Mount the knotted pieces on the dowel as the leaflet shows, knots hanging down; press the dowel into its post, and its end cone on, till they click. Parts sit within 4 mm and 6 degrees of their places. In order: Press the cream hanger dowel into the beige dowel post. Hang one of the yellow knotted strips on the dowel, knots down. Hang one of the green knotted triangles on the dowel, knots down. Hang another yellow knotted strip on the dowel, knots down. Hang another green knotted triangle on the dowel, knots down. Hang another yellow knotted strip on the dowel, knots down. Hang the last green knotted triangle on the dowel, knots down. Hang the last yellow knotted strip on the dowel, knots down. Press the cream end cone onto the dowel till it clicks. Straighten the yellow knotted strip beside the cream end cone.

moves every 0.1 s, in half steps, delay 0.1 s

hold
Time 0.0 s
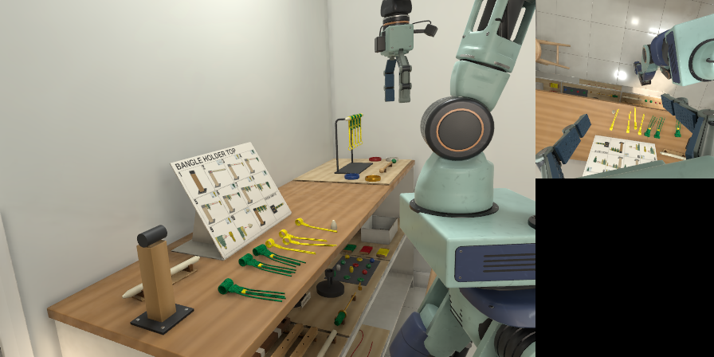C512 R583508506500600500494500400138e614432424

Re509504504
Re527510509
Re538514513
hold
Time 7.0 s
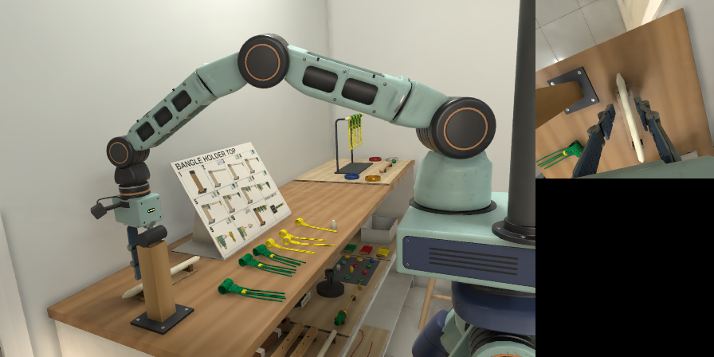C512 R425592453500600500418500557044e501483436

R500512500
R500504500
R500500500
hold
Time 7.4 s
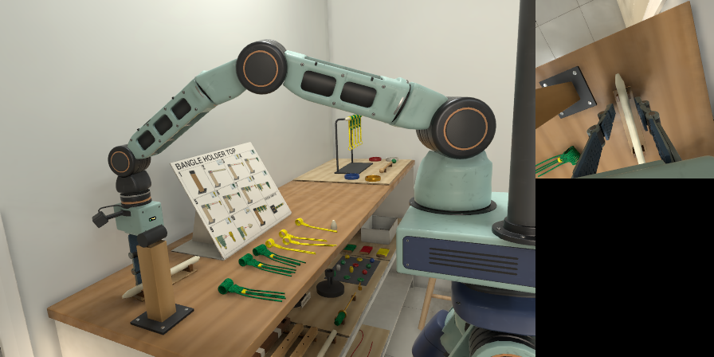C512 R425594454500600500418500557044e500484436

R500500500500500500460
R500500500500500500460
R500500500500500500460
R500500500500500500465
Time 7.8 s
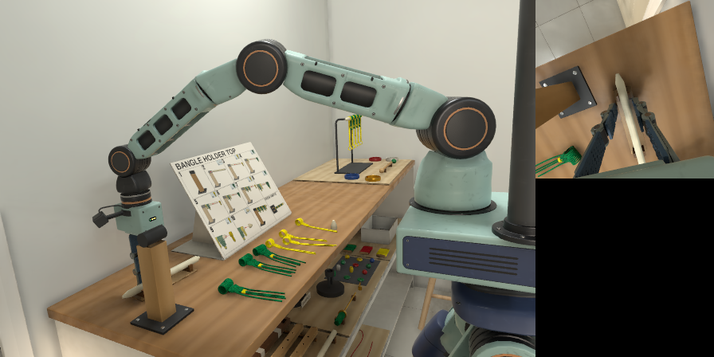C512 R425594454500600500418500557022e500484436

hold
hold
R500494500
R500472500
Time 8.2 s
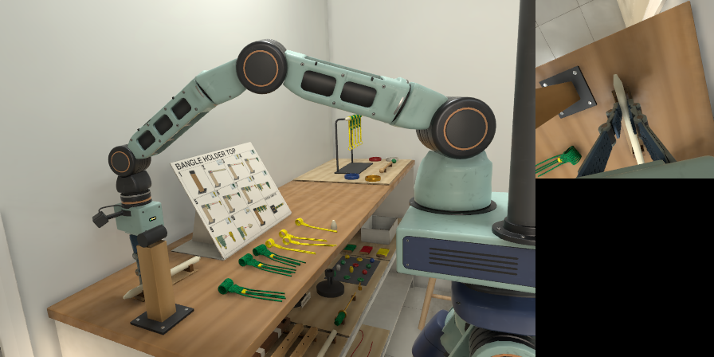C512 R425594454500600500418500557015e501484436

R502444501
R513422501500498500500
R525410502
R542408504500496500500
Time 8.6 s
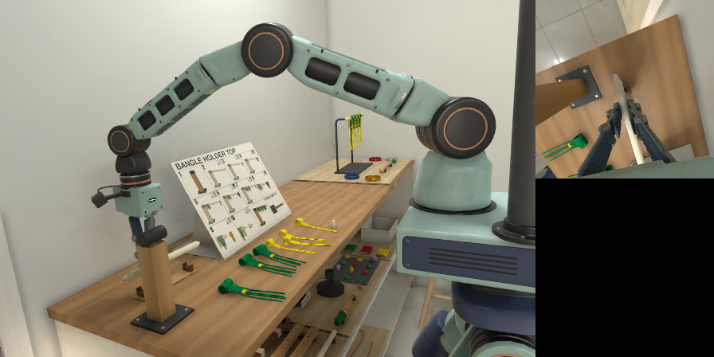C512 R429576454499600500417499556015e506473435

R556416506501494498500
R567424506499492497500
R574432505499492497500
R583448504499492497500
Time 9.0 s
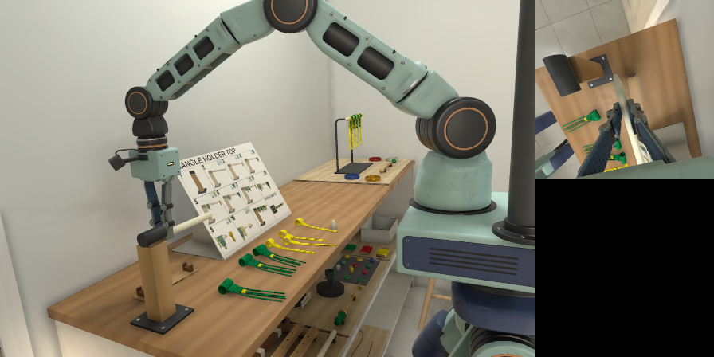C512 R441562455498600500414499552015e519455434

R586468497501490498500
R554486479501492498500
R518494466
R498500473500498496500
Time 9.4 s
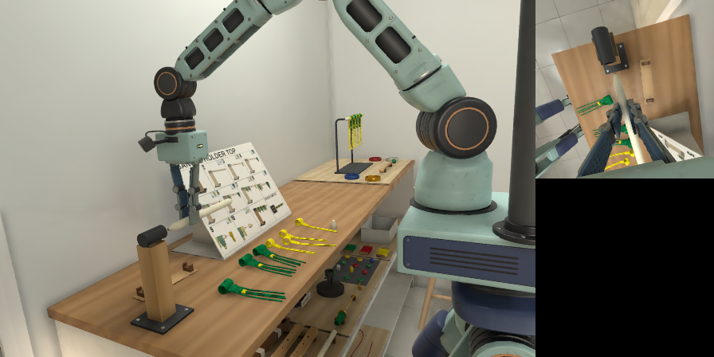C512 R453557452499600500412499547015e528446432

hold
hold
hold
hold
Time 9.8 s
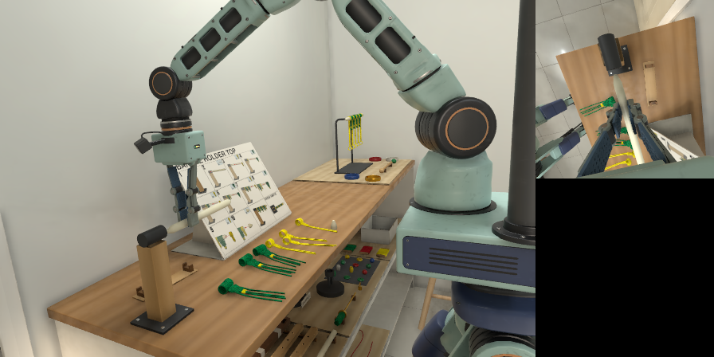C512 R453557450500600500412500547015e528447432

R490496487
R481492473
R479494467
R483498469
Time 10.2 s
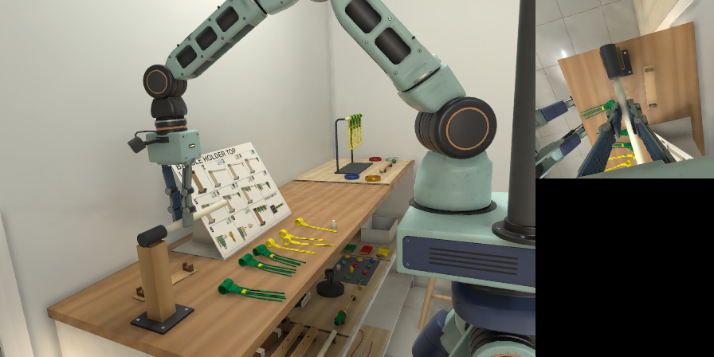C512 R449556445500600500412500547015e526448430

R487500475
R487500475
R485500474
R484500470
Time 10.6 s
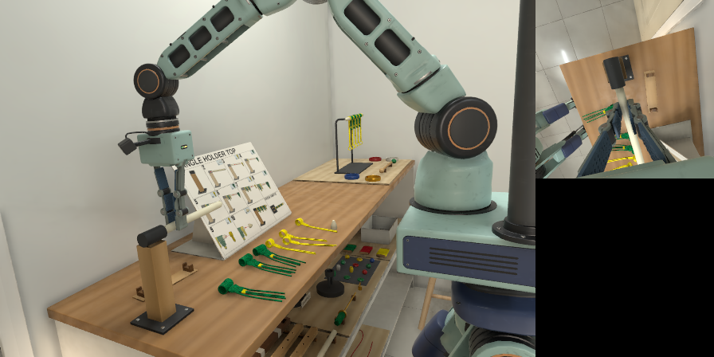C512 R448556443501600501412500547015e525449428

R482500464
R483500467
R487500475
hold
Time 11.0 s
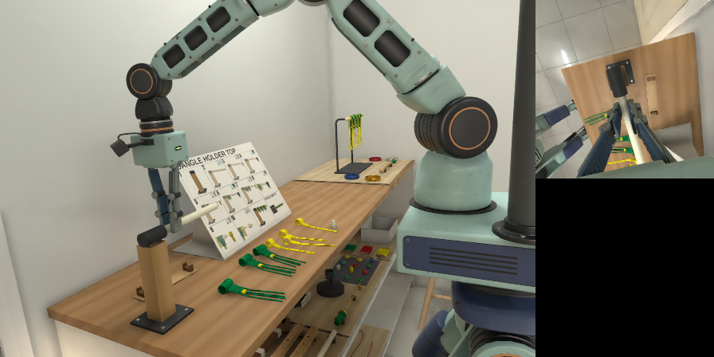C512 R446556440501600501412500547015e524450427

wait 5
R488500478
R487500475
R485500472
R487500475
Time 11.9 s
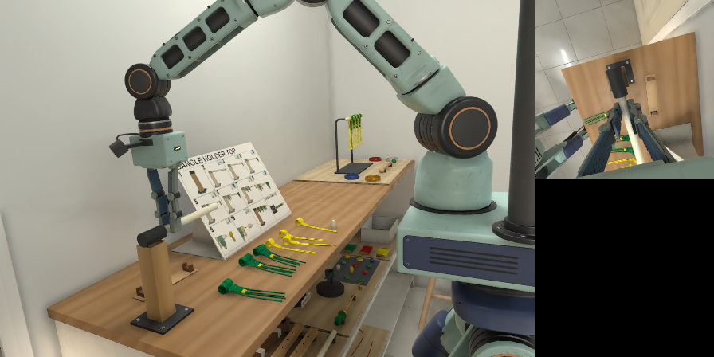C512 R446556439501600502412500547015e524450426

hold
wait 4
R488498476
R487498473
hold
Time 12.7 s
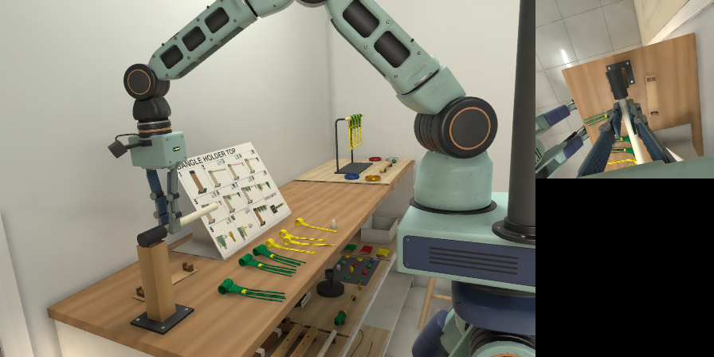C512 R446556438501600502412500547015e524450426

R488498478
R488498478
hold
hold
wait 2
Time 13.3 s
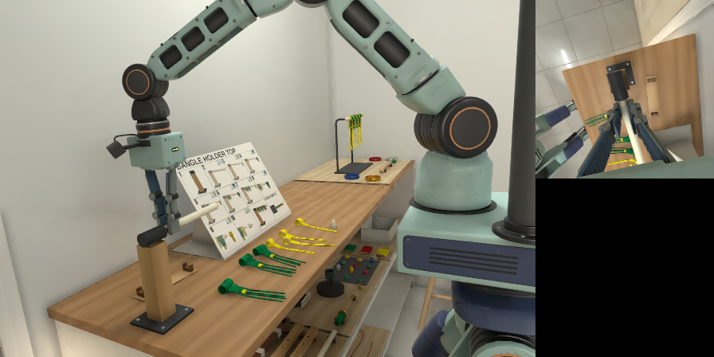C512 R446556438501600502412500547015e523450426

R494498489
R499498497
hold
R499498497
hold
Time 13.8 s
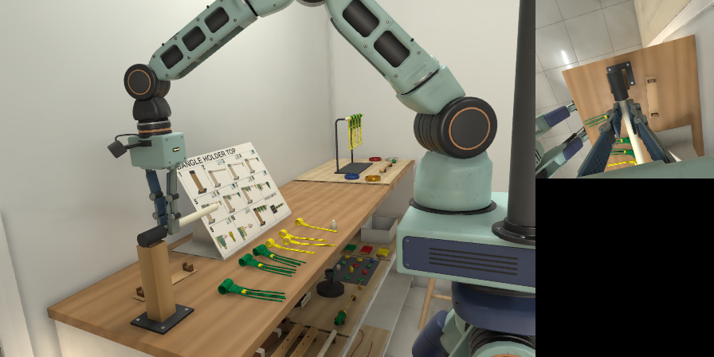C512 R446557438500600501412500547015e524450426

hold
hold
R499498497499500502525
hold
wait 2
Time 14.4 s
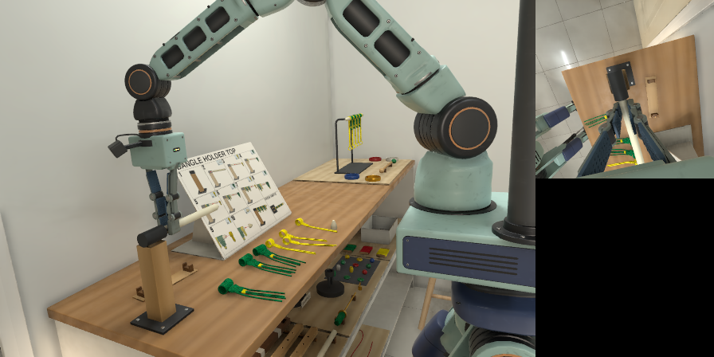C512 R446557438500600501412500547015e524450426

hold
hold
hold
hold
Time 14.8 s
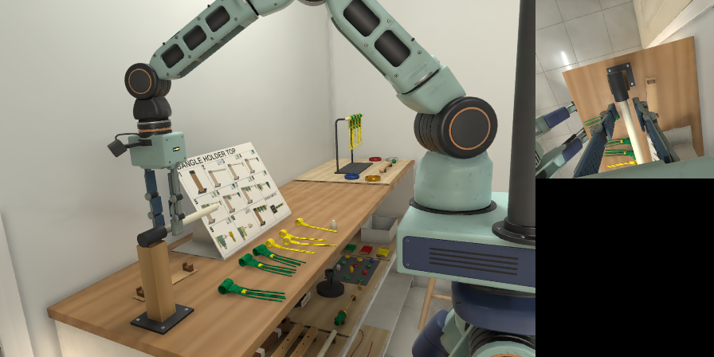C512 R445556438500600500412499547040e524450426

R500484500
R500456500
R500438500
R502438501
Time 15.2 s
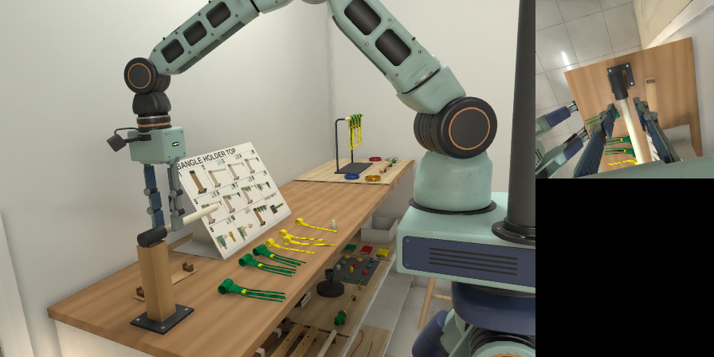C512 R446548438499600500412499547040e527447426

R500454500
R500480500
R500496500
hold
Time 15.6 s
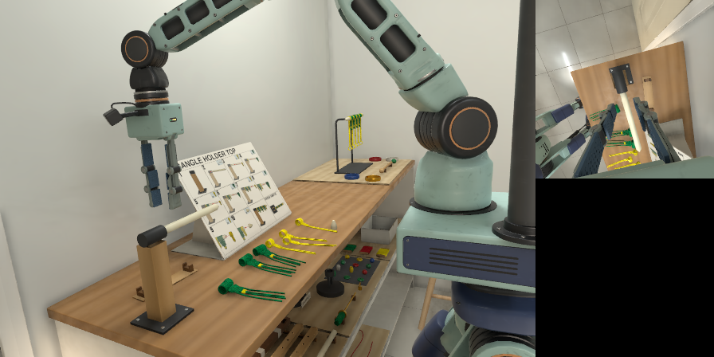C512 R446542438499600500412499547040e529446426

R500500500
B500499500
B500497500
B500494500
B500490500
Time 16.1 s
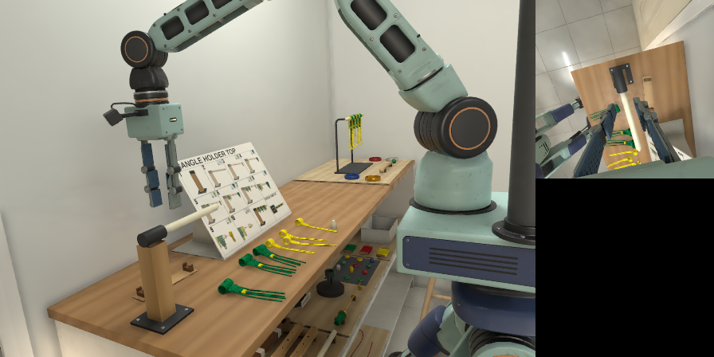C512 R446542439500600500412500547040e529446428

B500486500
B500483500
B500481500
B500478500
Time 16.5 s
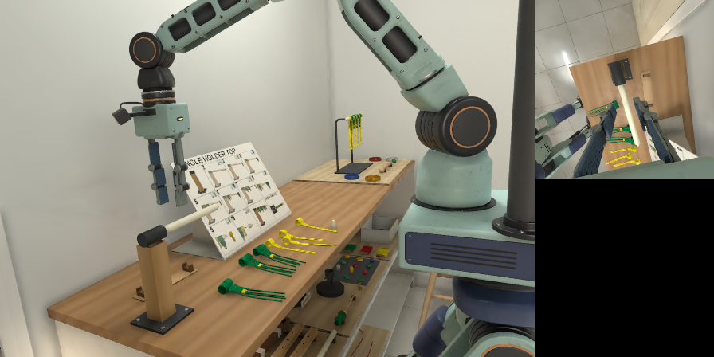C512 R449542444500600500412500547040e532446434

B500475500
B500472500
B501470500
B501468500
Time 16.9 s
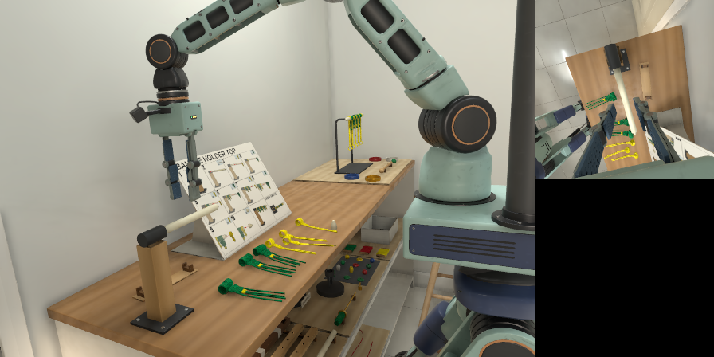C512 R454542454500600500412500547040e538446444

B500466500
B500464500
B500463500
B500462500
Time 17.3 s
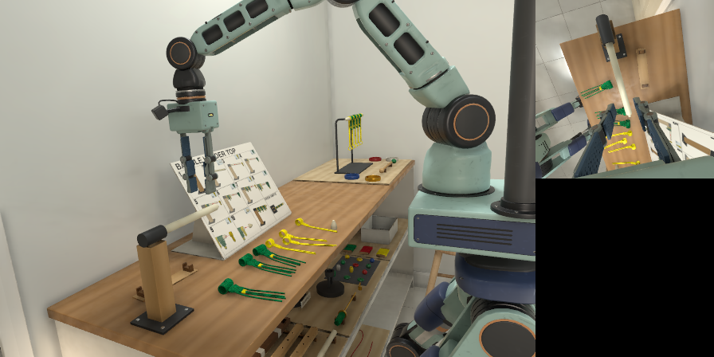C512 R461542467499600500412499547040e545446458

B500461500
B500461499
B500460499
B500461500
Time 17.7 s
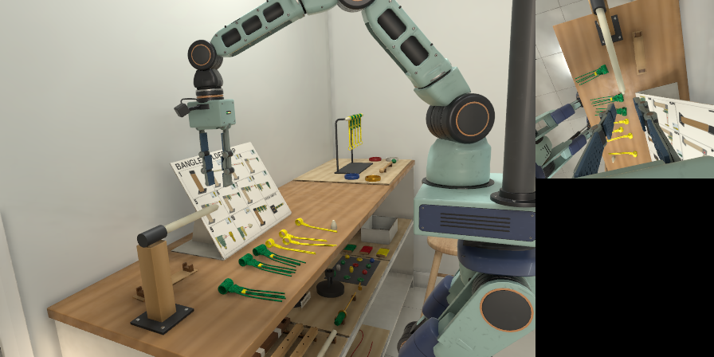C512 R470542484500600500412500547040e553446473

B501461500
B501463500
B500463500
B500464500
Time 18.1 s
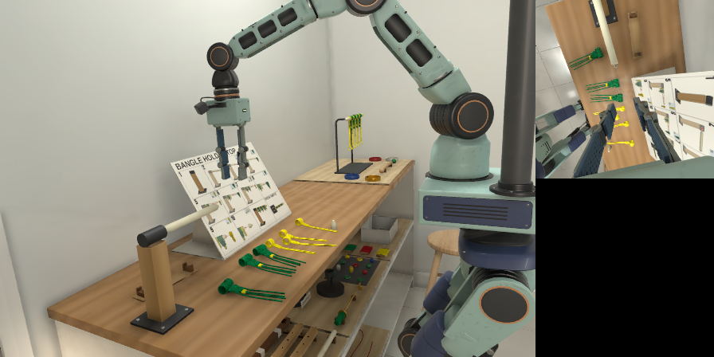C512 R477543497500600500412500547040e561446487

B500466500
B500468500
B500470500
B500473500
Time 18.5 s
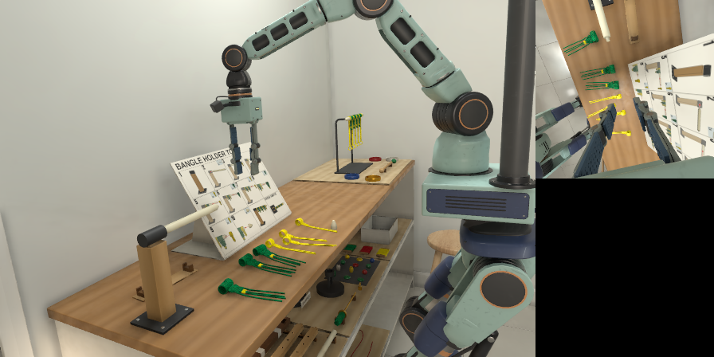C512 R484542510500600500412500547040e568446500

B500475500
B500478500
B500481500
B500484500
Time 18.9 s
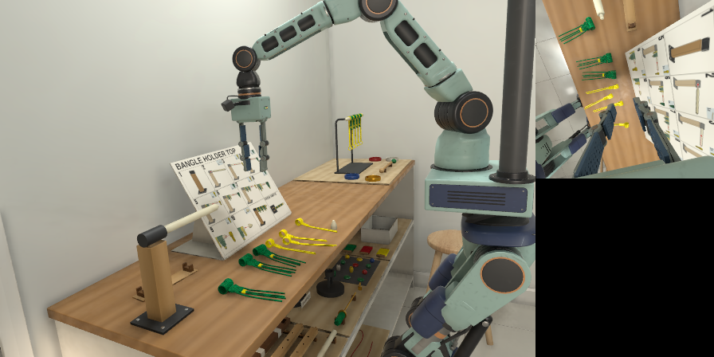C512 R490542520499600500412500547040e572446508

B500487500
B500490500
B500494500
hold
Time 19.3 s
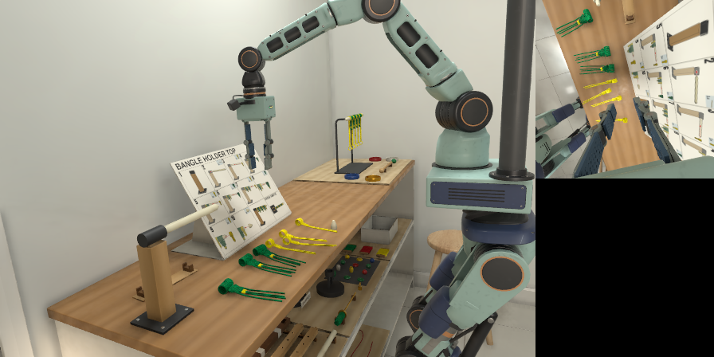C512 R492542523499600500412500547040e575446512

hold
hold
R500500500500498500500
R503500499500494500500
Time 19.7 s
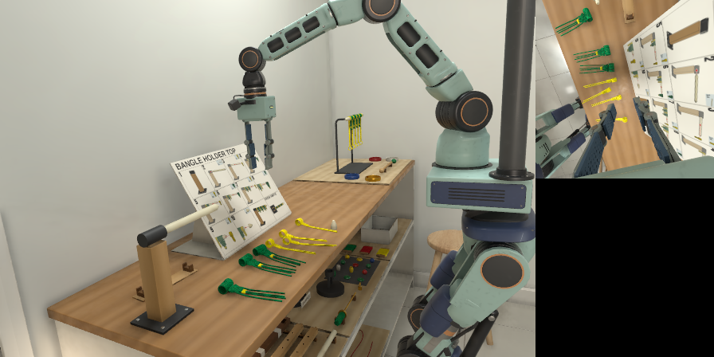C512 R492542523500600500412500547040e575446512

R506500496500486500500e503498493
R509500493501476498500
R511498489503466499500e507496483
R514498488503460499500e510494476
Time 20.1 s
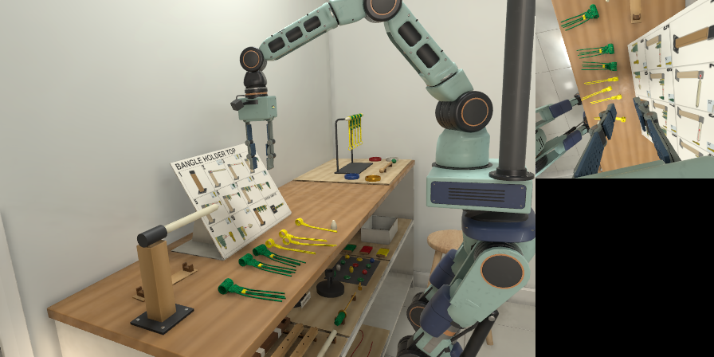C512 R494542522500600501405500531040e576445510

R520498484501454498500e513492475
R521498485501448498500e513492475
R521496485501442498500e515492474
R522494483502440496500e517492475
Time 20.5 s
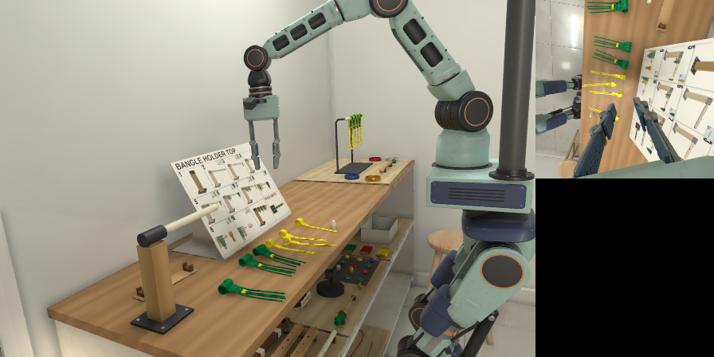C512 R497542520500600502400500499040e579443505

R525494482502436496500e517492475
R524492484501434498500e519490475
R524492484499434497500e521490476
R523492486498438499500e520492478
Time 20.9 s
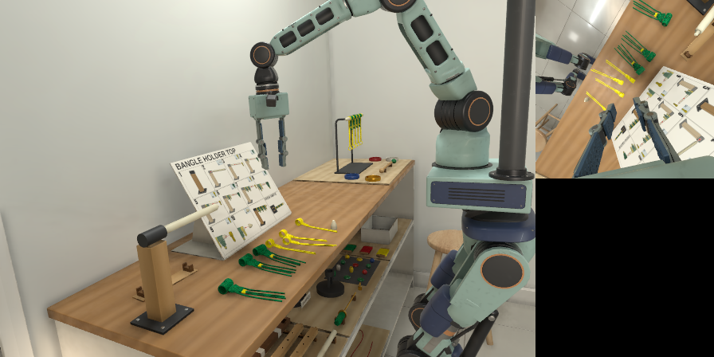C512 R503540516501600502412502452040e584441499

R523494486498440499500e522492479
R521492485498442499500e520494482
R520492489498448499500e518494484
R517494490498454499500e514494486
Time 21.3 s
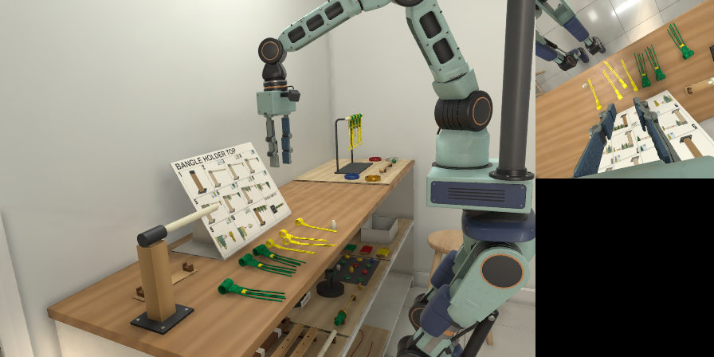C512 R508539513500600501445501416040e589439495

R515496491498460499500e513494490
R512496492500466500500e512496492
R509496495500476500500e509498493
R508498497500484500500e504500495
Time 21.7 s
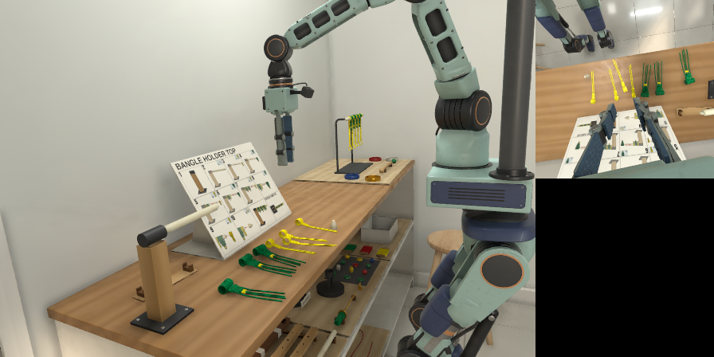C512 R510538511500600500467500406040e591438494

hold
hold
hold
R500502500
R500508500e498510499
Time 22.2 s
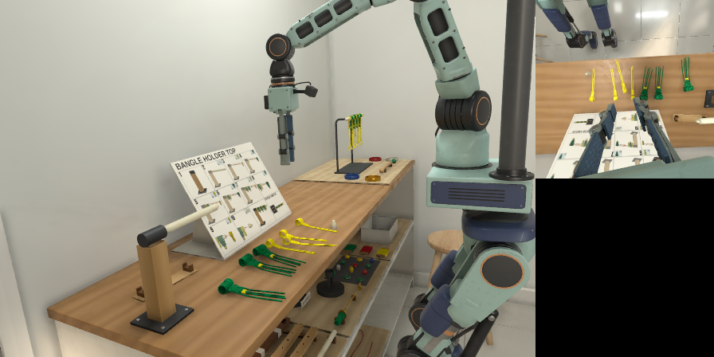C512 R511538511500600500471500404040e592438493

R500520500e498522499
R500530500e499532502
R500540500e499540502
R500548500e497546501
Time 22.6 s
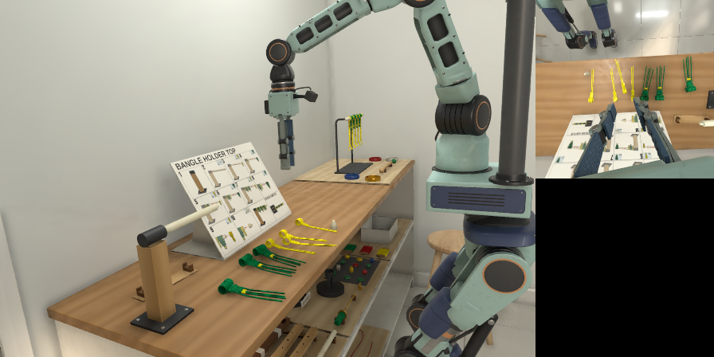C512 R511544511500600500471500404040e592445493

R500554500e496546498
R500548500e496544498
R500542500e498542499
R500540500e500542500
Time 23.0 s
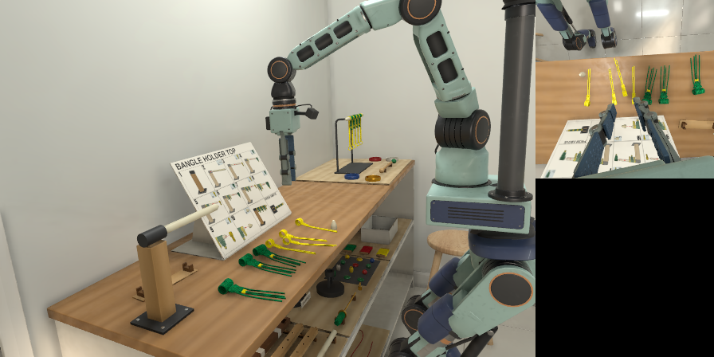C512 R511554511500600500471500404040e591454493

R500542500e499542502
R500542500e499542502
R500540500e500542500
R501540498e500542500
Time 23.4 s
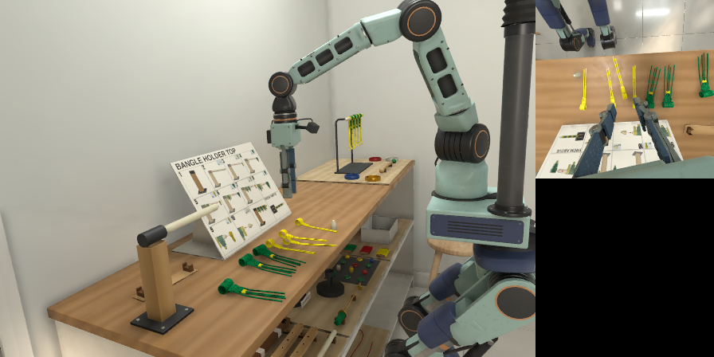C512 R511563511500600500471500404040e591463493

R501542498e498542499
R500542500e497542501
R500542500e497542501
R500538500e499542502
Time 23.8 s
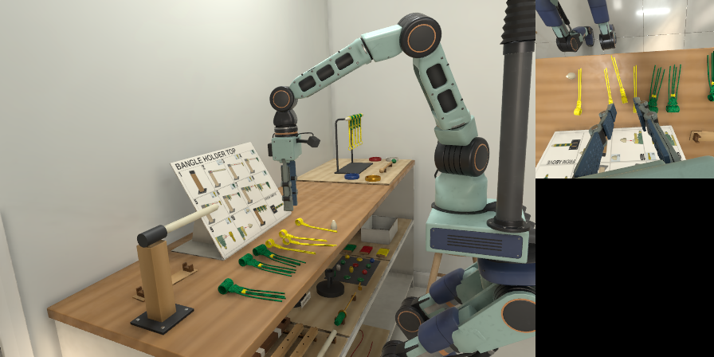C512 R511572511500600500471500404040e591472493

R500542500e498544499
R500542500e498544499
R500542500e497542501
R500538500e499540502
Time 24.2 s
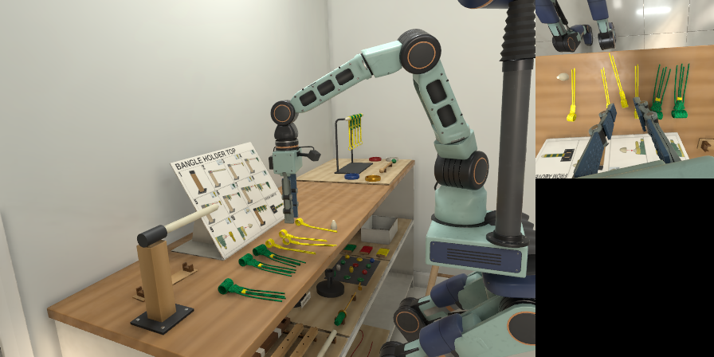C512 R511582511500600500471500404040e591481493

R500534500e502540501
R500524500e504534502
R500512500e501520503
Re497506501
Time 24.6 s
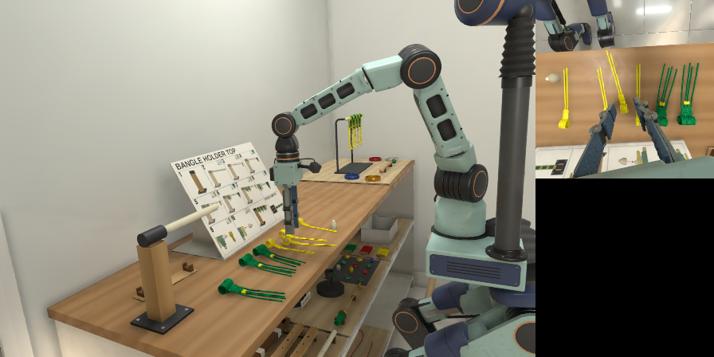C512 R511587511500600500471500404040e592488493

hold
hold
hold
R502502501500500500487
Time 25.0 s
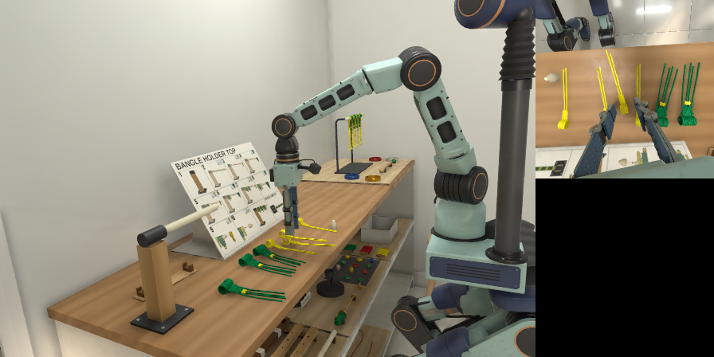C512 R511588511500600500471500404040e592488493

R507516505
R511530509
R510540508
R505540504
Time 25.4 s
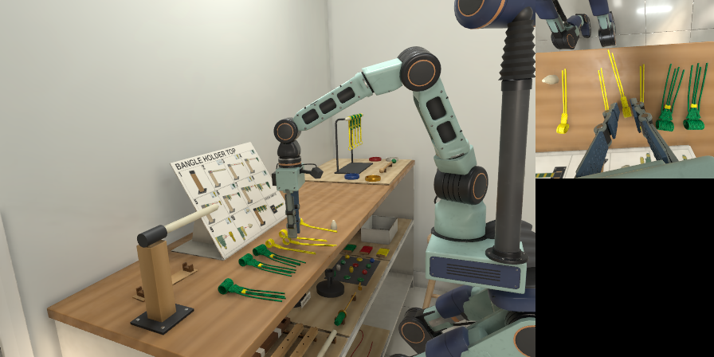C512 R513593512500600500471500404027e591488493

R502534501
R500522500
R500512500
hold
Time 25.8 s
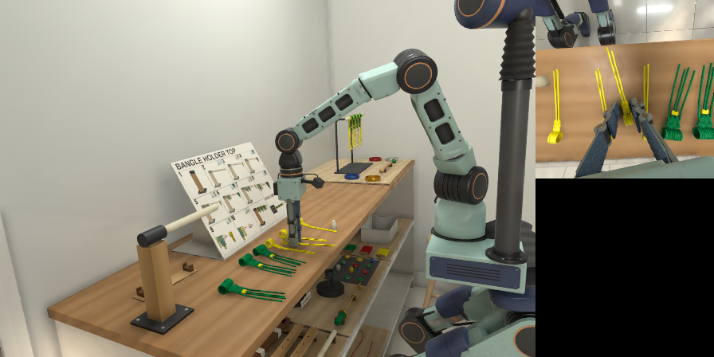C512 R513598512500600500471500404027e589489493

hold
R500502500500500500490
R500502500500500500490
R500502500500500500490
R500502500500500500483
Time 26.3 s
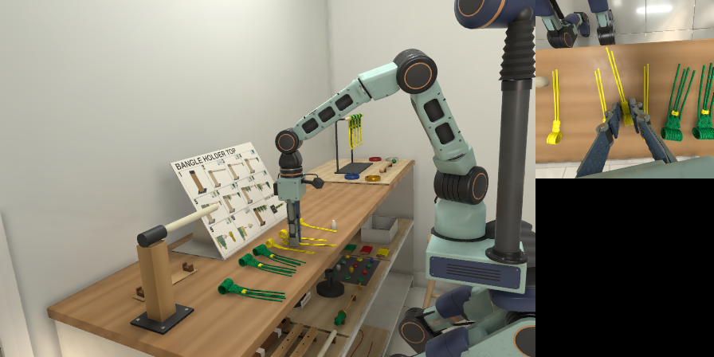C512 R513598512500600500471500404015e589489493

hold
hold
hold
hold
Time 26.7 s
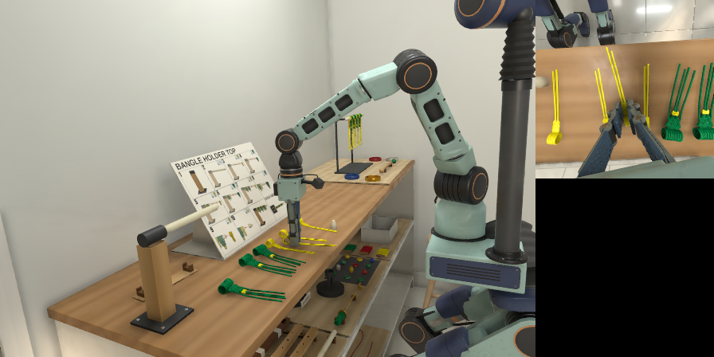C512 R513598512500600500471500404011e589489493

hold
Re501498509
Re500494520
R500494500
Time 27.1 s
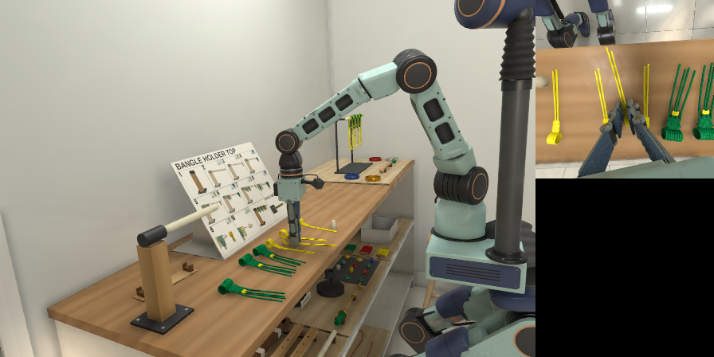C512 R513598512500600500471500404011e589489495

R498468499501500503500
R496438498504502510500
R490414494513504527500
R483404489518506540500
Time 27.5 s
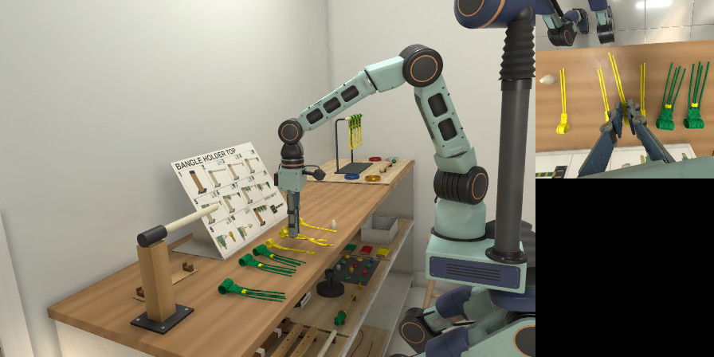C512 R512586512490599504470501405011e599484498

R475410483521508548500
R466426477522508550500
R453446467522506550500
R441464458522506550500
